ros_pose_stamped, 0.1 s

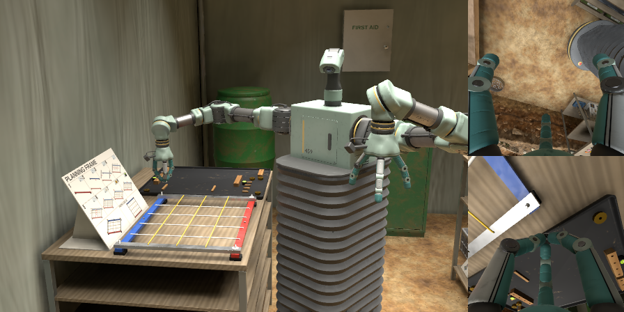R 319 -689 96, 0 0 -100, -44 -90 1, 7, tips 0 -9 146, 11 6 146, -12 6 146. L 383 415 328, 0 0 -100, 0 -100 0, 142, tips 0 82 147, 71 -41 147, -71 -41 147. Base. Camera 1489 1054 743, -65 -71 -26, -73 68 -2
right_pose: {position: {x: 0.3189, y: -0.6892, z: 0.0965}, orientation: {x: 0.975, y: -0.224, z: -0.001, w: 0.002}}
right_gripper: {position: 0.0069}
right_thumb: {thumb_x: 0.0000, thumb_y: -0.0092, thumb_z: 0.1459}
right_index: {index_x: 0.0107, index_y: 0.0057, index_z: 0.1464}
right_middle: {middle_x: -0.0117, middle_y: 0.0059, middle_z: 0.1463}
left_pose: {position: {x: 0.3834, y: 0.4155, z: 0.3276}, orientation: {x: -1.000, y: 0.000, z: 0.001, w: 0.000}}
left_gripper: {position: 0.1421}
left_thumb: {thumb_x: 0.0000, thumb_y: 0.0820, thumb_z: 0.1466}
left_index: {index_x: 0.0711, index_y: -0.0411, index_z: 0.1465}
left_middle: {middle_x: -0.0711, middle_y: -0.0410, middle_z: 0.1465}
base: {forward: 0.0000, left: 0.0000, turn_left: 0.000}

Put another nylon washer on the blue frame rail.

right_pose: {position: {x: 0.3560, y: -0.6562, z: 0.0964}, orientation: {x: 0.975, y: -0.224, z: -0.001, w: 0.001}}
right_gripper: {position: 0.0000}
right_thumb: {thumb_x: 0.0000, thumb_y: -0.0022, thumb_z: 0.1423}
right_index: {index_x: 0.0005, index_y: 0.0005, index_z: 0.1404}
right_middle: {middle_x: -0.0009, middle_y: 0.0010, middle_z: 0.1410}
left_pose: {position: {x: 0.3832, y: 0.4155, z: 0.3277}, orientation: {x: -1.000, y: 0.000, z: 0.001, w: 0.000}}
base: {forward: 0.0000, left: 0.0001, turn_left: 0.000}
